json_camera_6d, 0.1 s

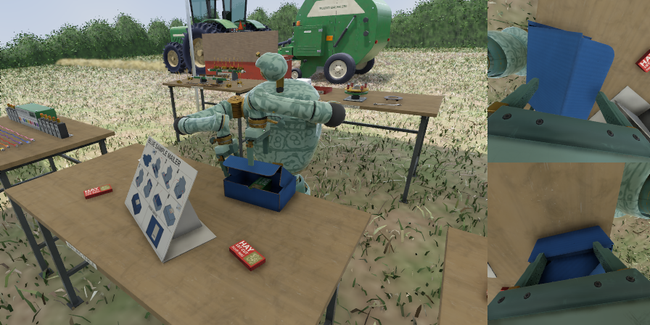R -47 29 1209, 25 92 29, 51 -38 77, 89. L 57 -23 1055, 4 91 42, -51 38 -77, 110. Base. Camera 623, -4 -91 -42
{"right": {"position": [-0.047, 0.029, 1.209], "rotation": [-0.823, 0.044, 0.566, 0.511, -0.378, 0.772], "gripper": 0.089}, "left": {"position": [0.057, -0.023, 1.055], "rotation": [0.861, 0.180, -0.477, -0.508, 0.381, -0.773], "gripper": 0.110}, "base": [0.000, 0.000, 0.000]}

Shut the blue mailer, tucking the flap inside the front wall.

{"right": {"position": [-0.048, 0.036, 1.210], "rotation": [-0.825, 0.037, 0.565, 0.511, -0.380, 0.771], "gripper": 0.090}, "left": {"position": [0.058, -0.008, 1.063], "rotation": [0.860, 0.181, -0.477, -0.508, 0.385, -0.771], "gripper": 0.110}, "base": [0.000, 0.000, 0.001]}
